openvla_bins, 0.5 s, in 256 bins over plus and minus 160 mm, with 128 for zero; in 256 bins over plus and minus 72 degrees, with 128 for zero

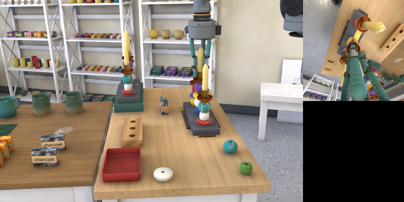R 191 -109 1201, 3 94 34, -33 33 -88, 26. Base. Camera 519, -3 -94 -35

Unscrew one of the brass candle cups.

128 128 128 125 31 92 43 128 128 128
